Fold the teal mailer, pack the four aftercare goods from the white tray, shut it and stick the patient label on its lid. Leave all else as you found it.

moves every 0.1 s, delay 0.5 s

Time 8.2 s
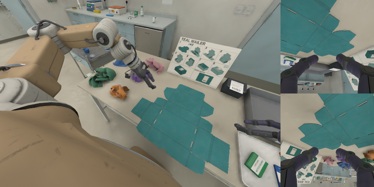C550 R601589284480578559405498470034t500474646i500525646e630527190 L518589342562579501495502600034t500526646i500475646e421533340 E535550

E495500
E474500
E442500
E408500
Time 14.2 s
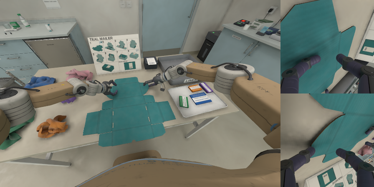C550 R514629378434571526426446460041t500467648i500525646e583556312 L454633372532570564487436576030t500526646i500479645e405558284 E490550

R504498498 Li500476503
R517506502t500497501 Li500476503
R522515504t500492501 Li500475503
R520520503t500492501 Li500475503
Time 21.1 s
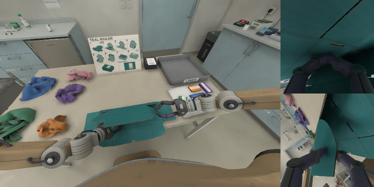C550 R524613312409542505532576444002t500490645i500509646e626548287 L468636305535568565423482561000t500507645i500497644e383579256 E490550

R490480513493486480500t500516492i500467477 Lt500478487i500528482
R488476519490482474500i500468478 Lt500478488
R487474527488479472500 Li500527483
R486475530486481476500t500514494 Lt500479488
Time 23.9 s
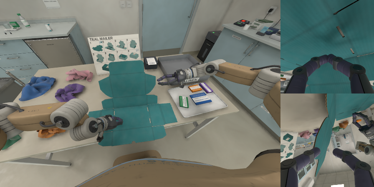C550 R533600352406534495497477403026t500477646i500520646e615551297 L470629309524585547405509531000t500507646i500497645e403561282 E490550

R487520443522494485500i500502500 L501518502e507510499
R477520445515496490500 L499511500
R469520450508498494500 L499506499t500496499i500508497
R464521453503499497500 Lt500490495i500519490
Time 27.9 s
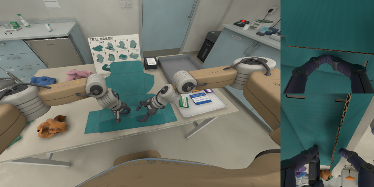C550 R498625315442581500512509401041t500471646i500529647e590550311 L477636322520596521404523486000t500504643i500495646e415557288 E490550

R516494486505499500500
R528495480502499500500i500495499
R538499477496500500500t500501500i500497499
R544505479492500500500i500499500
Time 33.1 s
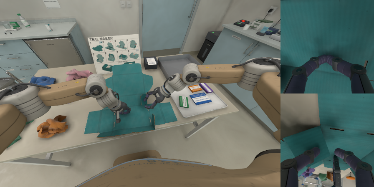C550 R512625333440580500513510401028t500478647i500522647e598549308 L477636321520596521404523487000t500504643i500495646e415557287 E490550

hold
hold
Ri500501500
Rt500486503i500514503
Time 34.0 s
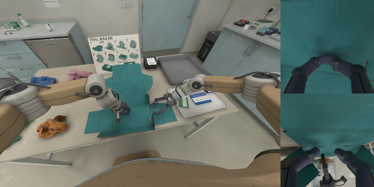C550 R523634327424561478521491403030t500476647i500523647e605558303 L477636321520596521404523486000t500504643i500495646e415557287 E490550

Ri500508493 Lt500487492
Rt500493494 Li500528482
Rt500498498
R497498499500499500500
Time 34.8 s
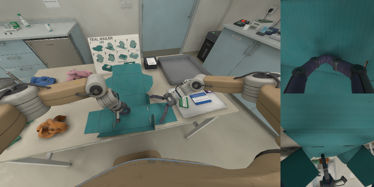C550 R523634327424561478521491403126t500398627i500600630e605558303 L477636321520596521404523486000t500505642i500495645e415557287 E490550

R488495475513503503500t500501500 Lt500502501i500506497
R489496473511509503500 Lt500494497i500518491
R489496481506512502500 Lt500487493i500530483
R489496491502511502500t500501501i500498501e508504493 Lt500484491i500533480
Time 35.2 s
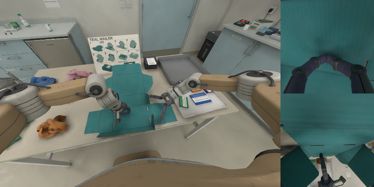C550 R518634326426561472529491405126t500398627i500600630e599558306 L477636321520596521404523487000t500505644i500493647e415557287 E490550

R493496498500507501500t500503503i500494505e502501498
R497494502499503500500t500507505i500489508
R499493503498501500500t500510507i500482511
R499493502497500500500t500510507i500480512
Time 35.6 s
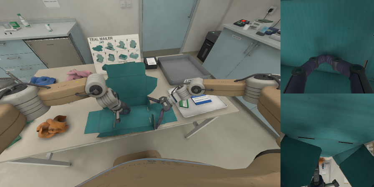C550 R514633319423562485524506403126t500398626i500600630e607560300 L477636321519596521404523487000t500504644i500493647e415557287 E490550

R499494502t500510506i500481509
R498494502498501499500t500514508i500482507
R499494503498501499500t500509506i500491503
R499495503498500500500t500507505
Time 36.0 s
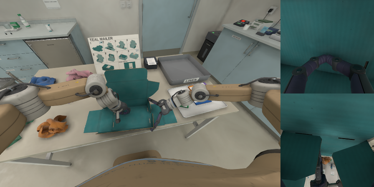C550 R512632318421561493514506401126t500403629i500596633e609560299 L476636321520596521404523487000t500504643i500494646e415557288 E490550

R499495503t500507505i500490504
R500495502499500500500t500509504i500487505
R500495502t500510505i500484506 L498505497
R500495502t500511505i500482507
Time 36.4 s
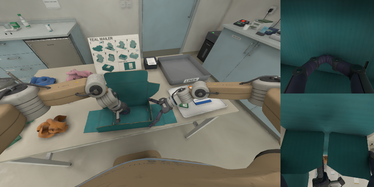C550 R512630319422562491513503401126t500413636i500581641e609559300 L476636321520596521404523487000t500504643i500494646e414557288 E490550

R500495503i500481507
hold
R501499502
R501502501498501499500
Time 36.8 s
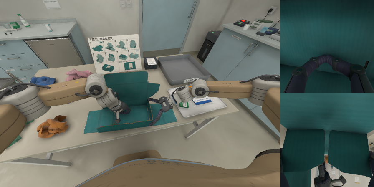C550 R512629320422561490513501401126t500415638i500582640e609559300 L477636321520596521404523487000t500504643i500494646e415557287 E490550

R501504500
R501505500
hold
Rt500509505i500479508
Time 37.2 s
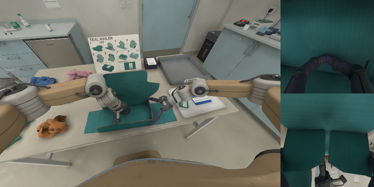C550 R512629321422561490514502401126t500415638i500582640e609558300 L477636322520596521404523486000t500504643i500494646e415557287 E490550

hold
hold
L499492496501501501500
L501477497504502502500t500485492i500531481
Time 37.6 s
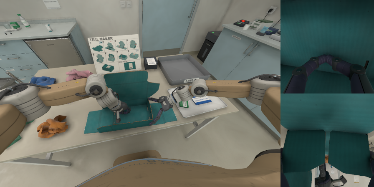C550 R512630321421561490514501401126t500415638i500582640e608559300 L477636322520596521404523486000t500504643i500494646e415557288 E490550

L505456501508503501500t500490495i500523487e502463508
L507443503510503502500t500499500i500508496e503443509
Rt500509504i500478508e497500502 L508437505511502502500t500506502i500496499e507435506
L508435508512502501500t500499502i500502500e507438500
L508438510512502500500t500498500i500509497e508444495
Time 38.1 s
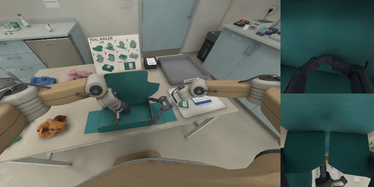C550 R512630321422561490514501401126t500415639i500582640e608559300 L477634321519596522403523487000t500504643i500494647e415555288 E490550

L508438513513501500500i500510497e507450492
L505454517511501500500t500495497i500512495
L502469522509501500500t500497499i500506498
L498486528506500500500
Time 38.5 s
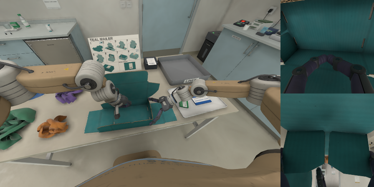C550 R513630321422561490514501401126t500415639i500582640e608559300 L480614323519592534403522493000t500507645i500493647e416537290 E490550

L495496532505500501500
L494504532505500501500t500498498
L494507532505500500500
L494509528505500500500t500498499
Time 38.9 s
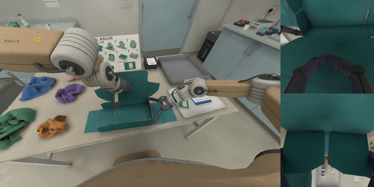C550 R512630321422561489514500401126t500414638i500581641e608558301 L483589331519585550403522500000t500507646i500495647e419516288 E490550

L495508521504500500500i500505497
L499501502501500500500
L501494480498500500500t500498499
L500489459496504500500i500505498e487487494
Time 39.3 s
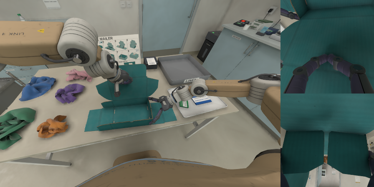C550 R512630322422561490513500401126t500413637i500580641e608558300 L482588344518581555402521501000t500508645i500495647e419520289 E490550

L495490447496510500500e474487491
L482499448497521500500t500500499i500502499e454500487
L471509454499530501500t500504500i500495500e435514480
L465515457500535501500t500507500i500491500e430522472
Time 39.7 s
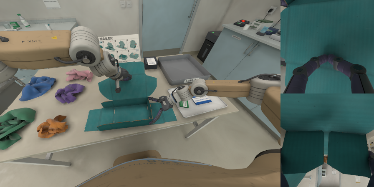C550 R512630321422561490513500401126t500413637i500580641e608558300 L481591350518579558402521502000t500508646i500495647e420522289 E490550

L465516458500536501500i500491501
L467518459502536501500t500506500i500492500
L467521460504536500500t500505500i500493500
L468525461507535499500
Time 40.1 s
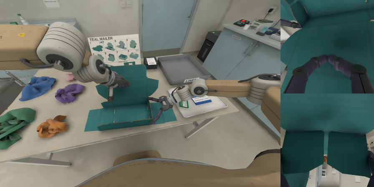C550 R512630321422561490513500401126t500413637i500580641e608559300 L476589330529582550404521521000t500509645i500495647e401520283 E490550

L470527464510534498500t500504500i500494500
L472529466511533498500t500503501i500497500
L473529468512532498500t500503501i500497500
L478523474510526498500
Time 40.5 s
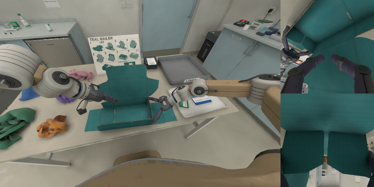C550 R513630321422561490513500401126t500413637i500580641e609558300 L463596313548581532426518565015t500517645i500485647e378531268 E490550

L485515481507518498500t500501500e494505487
L493507490504509499500e498501496
Le500499501
L500499499500501501500
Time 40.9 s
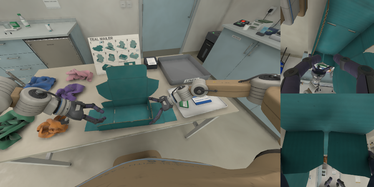C550 R513630322422561490513500401126t500413637i500580641e609558300 L453606300561577519459510591024t500521646i500480647e367539255 E490550

hold
L501499499500500500500
hold
L500499499
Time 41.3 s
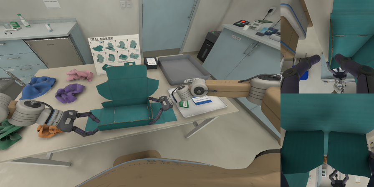C550 R513630322422561490513500401126t500413637i500580641e609559301 L446614292567574510486500599027t500523646i500478647e364542247 E490550

L500501500500500501500
L502511502500501503500
L505521505499501506500
L504526511499501507500
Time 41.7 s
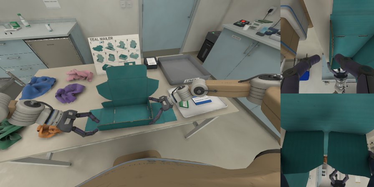C550 R513630322422561490513500401126t500413637i500580641e609558300 L446614292566574509487500599028t500523646i500478647e364541247 E490550

L502526519499501507500
L500516527
L501505533
L508499535501500501500
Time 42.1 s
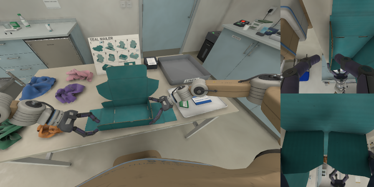C550 R513630322422561490513500401126t500413637i500580641e609558301 L446616293565575509487500599028t500523646i500478647e364542249 E490550

L518498532
L528498523500500501500
L534498514498499500500i500503499
L537499503494499499500i500504499
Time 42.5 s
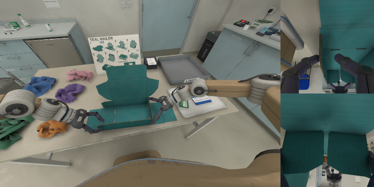C550 R513630322422561490513500401126t500413637i500580641e609558300 L447626302559580506489501599028t500523646i500477647e372545262 E490550

R500503497 L537501493489499498500e527503522
L530502486486500498500i500502500
L519502486487500499500
L501500494497500500500
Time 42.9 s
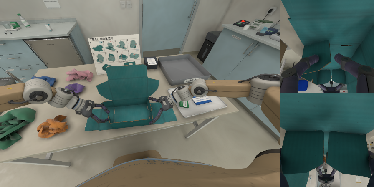C550 R513630322422561490512500401126t500413637i500580641e609558300 L453626313558581506489501599030t500523646i500476647e379546270 E490550

L481497504508500501500i500498501
L460495511515500501500i500497501
L447496514516500501500i500497501
L442499518511500501500i500498500
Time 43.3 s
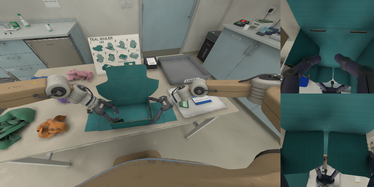C550 R513630321422561490513500401126t500413637i500580641e608558300 L467626311560580495489515598025t500523646i500480646e389547278 E490550

L443502522
L450503530
L460503537
L487498537
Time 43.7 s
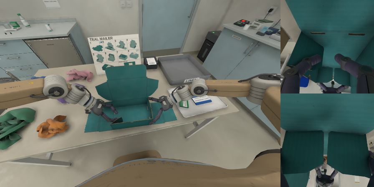C550 R513630321422561489514500401126t500413637i500580641e608558300 L461626313559581499489510599026t500523646i500480647e385546275 E490550

L512494528
L525493507
L524496485
L519498470
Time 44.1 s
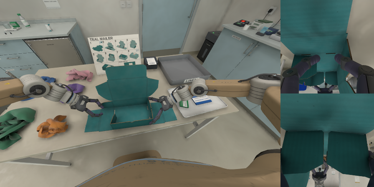C550 R513630321422561489514500401126t500413637i500580641e609558301 L438627323559581506489500599028t500523646i500478647e379544270 E490550

L516498466
L520498468e488500489
L527498473
L534499484501500500500
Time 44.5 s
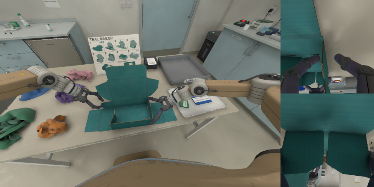C550 R513630321422561489513500401126t500413637i500580641e608558300 L440626332559581506489500599028t500523646i500478647e386544276 E490550

L537499494502500500500t500498500
L536500505507500500500t500498499
L535501513512501501500t500497499
L525502517514501502500
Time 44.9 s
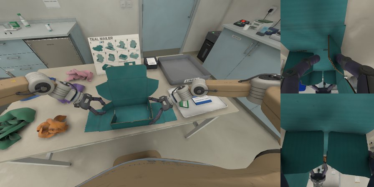C550 R513630321422561489514500401126t500413637i500580641e609558300 L448626320558581507489500599029t500524646i500478647e381545271 E490550

L515501516513500501500
L499500504504499500500t500501501
L482498490493500499500t500502501
L464496479486500498500t500503501
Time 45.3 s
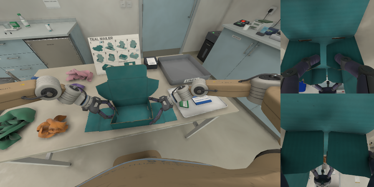C550 R513630321422561489513500401126t500413637i500580641e609558300 L460626319558581511488495599027t500522646i500478647e384547274 E490550

Ri500482506 L451495476483498497500t500504500i500499500
L446494482485488495500t500503500e472492474
L448494490487478494500t500502500i500498500
L453494495489471493500i500498500
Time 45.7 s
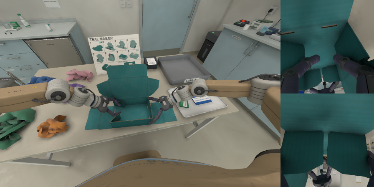C550 R513630322422561491512500401126t500412637i500579642e609558300 L466626323557580521489482598026t500520646i500478647e386549275 E490550

L457494497489469493500t500502500i500498500
L461495496488468492500i500498500
L466498494488469491500t500501500
L474502491488470490500
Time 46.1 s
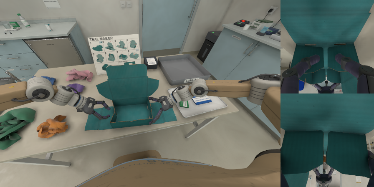C550 R513630321422561490512500401126t500412637i500579642e609558300 L447625316560580511477503597030t500524646i500477647e374546264 E490550

L481506489488471489500
L484508488487471488500
L485508487488472488500
L489507489491478490500
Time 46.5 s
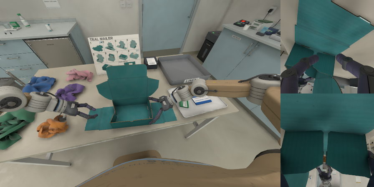C550 R513630322422561490513500401126t500412637i500579642e609558300 L430623315560576525439523576034t500526646i500475647e365547249 E490550

L493504492494485493500
Rt500513507i500483506 L496501496496492496500
hold
hold
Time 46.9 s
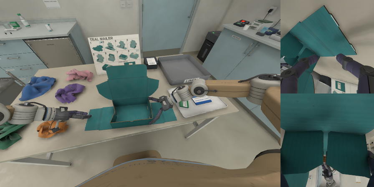C550 R513630322422561490513500401126t500412637i500579642e609558300 L422626312559573536421543544035t500526646i500474647e362549240 E490550

hold
hold
L501499500
hold
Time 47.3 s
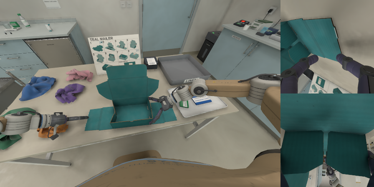C550 R513630322422561490513500401126t500412637i500579642e609558301 L418628309557570542419555519035t500526646i500474647e360550233 E490550

hold
L501498499
hold
hold
L501504500
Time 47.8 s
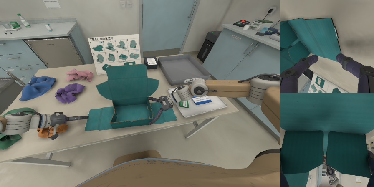C550 R513630322422561490513500401126t500412637i500579642e609558300 L418628309558570542419555519035t500526646i500474647e360550234 E490550

L502510501
Ri500484506 L502513501
L501511501
L501506500e502501507
L502502499
L505500499
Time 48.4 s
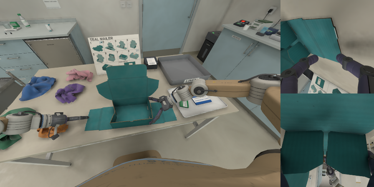C550 R513630322422561490513500401126t500412637i500579642e609558301 L418630310558570542419555519035t500526646i500474647e361551235 E490550

L509499499
L511498499
L512498499t500502501
L509498499
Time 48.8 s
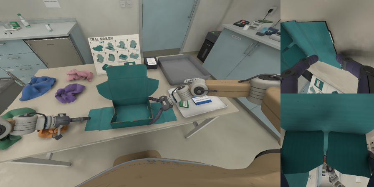C550 R513630322422561490513500401126t500412637i500580642e609559300 L419633310558570542419555519034t500525646i500474647e362552236 E490550

hold
L506497499
L506493499t500497500
L506490500t500495499
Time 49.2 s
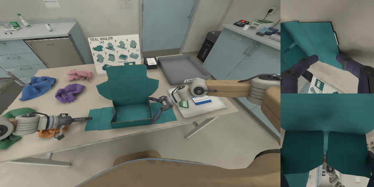C550 R513630322422561490513500401126t500412637i500580642e609559301 L421633310557571542418555519035t500526646i500474647e362553237 E490550

L506487500t500493499
L508484500t500492498
L510481500t500490498
L514479501t500489498
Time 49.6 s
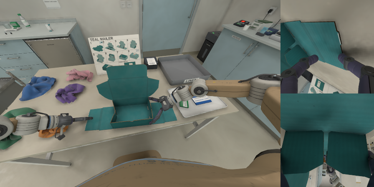C550 R513630322422561490512500401126t500412637i500580642e609559300 L422632310556571542418554518040t500531647i500474647e362552237 E490550

L517479501t500488498
L519480501t500487498
L518483501t500486497
L505492499t500487497
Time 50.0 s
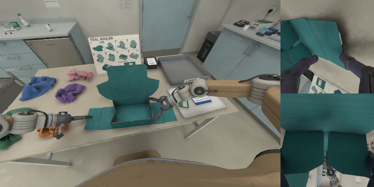C550 R513630322422562490512500401126t500412637i500580642e609558300 L424627310556571542418554518041t500532647i500474647e361550236 E490550

L488504496500501498500t500495499i500502500
L477518497t500503501
L477528498t500504502i500501500
L484532499t500503501i500502500
